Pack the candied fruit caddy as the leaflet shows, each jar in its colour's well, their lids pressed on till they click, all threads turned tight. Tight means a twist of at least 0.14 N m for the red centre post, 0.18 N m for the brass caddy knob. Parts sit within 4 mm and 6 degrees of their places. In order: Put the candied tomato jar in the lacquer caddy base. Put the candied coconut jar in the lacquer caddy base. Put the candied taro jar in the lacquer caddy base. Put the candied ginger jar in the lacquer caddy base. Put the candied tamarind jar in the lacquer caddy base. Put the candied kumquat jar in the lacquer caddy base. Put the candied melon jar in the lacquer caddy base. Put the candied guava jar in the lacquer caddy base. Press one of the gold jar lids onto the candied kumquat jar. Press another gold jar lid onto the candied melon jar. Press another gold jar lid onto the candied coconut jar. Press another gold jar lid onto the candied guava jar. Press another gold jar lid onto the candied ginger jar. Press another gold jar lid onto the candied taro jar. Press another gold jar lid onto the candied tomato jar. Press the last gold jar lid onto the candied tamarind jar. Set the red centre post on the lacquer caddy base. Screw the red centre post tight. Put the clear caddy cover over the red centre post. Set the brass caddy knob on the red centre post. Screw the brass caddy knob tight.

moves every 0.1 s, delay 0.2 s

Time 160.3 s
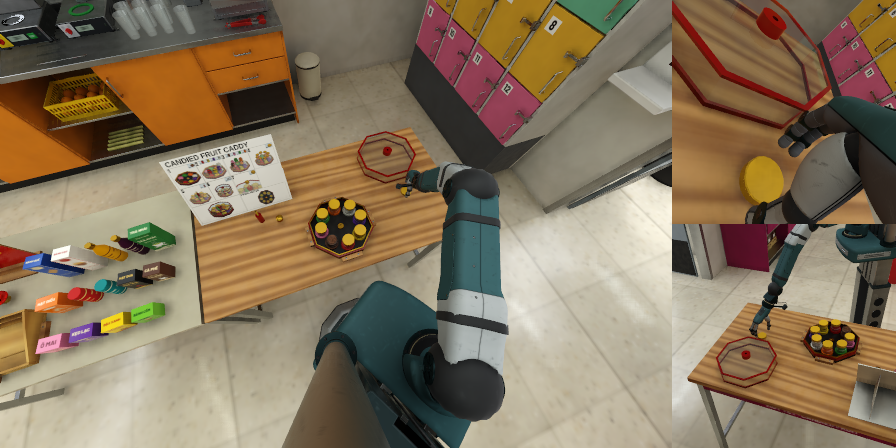C566 R584719394500600500520500598066t515506625i521587625m504587625e570596311 E540566

hold
R501507501500501500500t500504499i500494500m500495500
R502514502t500504499
R502513501t500505500i500494500m500495500
R501506500t500505500i500495500m500495500
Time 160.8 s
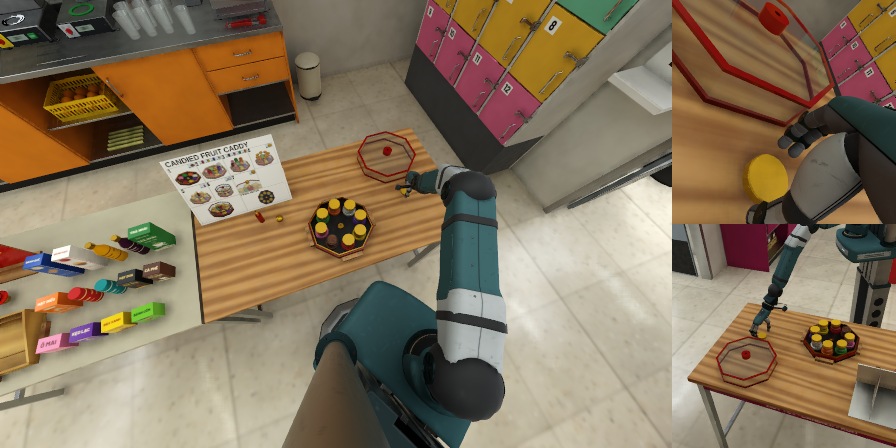C566 R584721394500600500521500598061t515508624i521584625m504585625e571599312 E540566

Rt500505500i500495500m500495500
Rt500505500i500495500m500495500
Rt500504500i500495500m500495500
Rt500499500i500499500m500495500
R500500500i500501500m500495500
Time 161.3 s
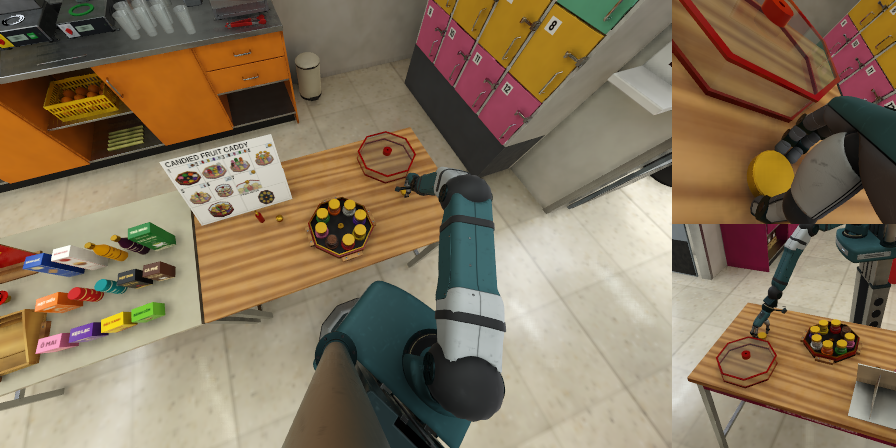C566 R584724395500600500521500598047t515515624i521576625m504577625e571602312 E540566

Rt500505500i500498500m500499500
Rt501517498i500491499m500498499
Rt502526495i500485497m500495498
R500499500t502526494i500484496m500492497
R500496500t502526494i499482496m500490497
